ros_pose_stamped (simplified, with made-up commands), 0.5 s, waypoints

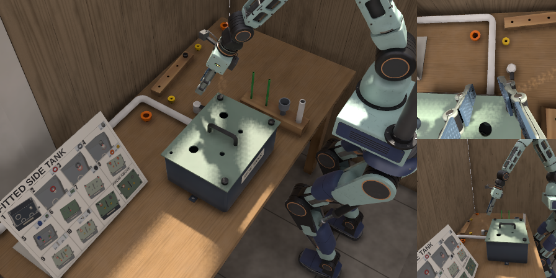R 539 207 236, 40 12 -91, 28 -96 0, 44. Base. Camera -113 1114 1324, 36 -52 -78, -82 -57 -1
pose: {position: {x: 0.5392, y: 0.2067, z: 0.2360}, orientation: {x: -0.968, y: -0.137, z: -0.208, w: 0.031}}
gripper: {position: 0.0436}
base: {forward: 0.0000, left: 0.0000, turn_left: 0.000}

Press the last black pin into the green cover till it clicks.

pose: {position: {x: 0.6777, y: 0.0748, z: 0.1949}, orientation: {x: -0.975, y: -0.020, z: -0.220, w: 0.004}}
base: {forward: 0.0001, left: 0.0000, turn_left: 0.000}
